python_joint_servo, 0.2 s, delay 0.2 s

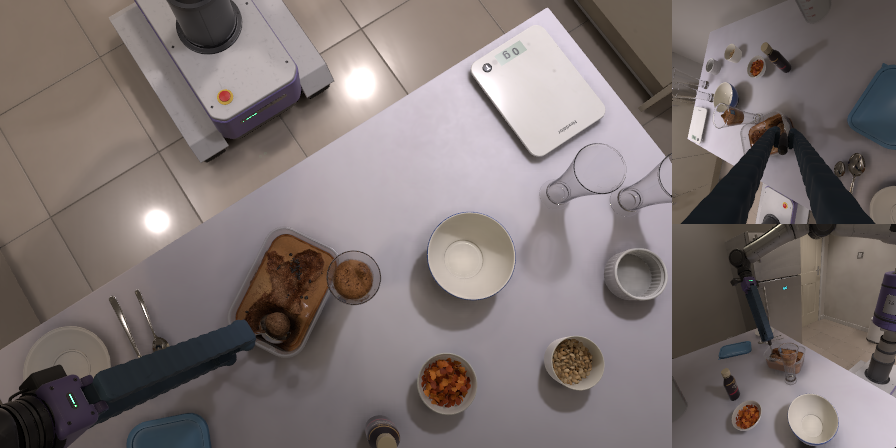R joints 32 76 36 28 83 -42, 883 -315 139, 6 51 -86, 6 -86 -51, 20. Torso joints 270. Camera 946 -158 985, -15 9 -98, 55 84 0
arm.servo_j([0.566, 1.332, 0.636, 0.487, 1.440, -0.738])
arm.gripper.move(0.020)
torso.move(0.270)

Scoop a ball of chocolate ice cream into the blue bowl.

arm.servo_j([0.595, 1.303, 0.701, 0.543, 1.425, -0.611])
arm.gripper.move(0.000)
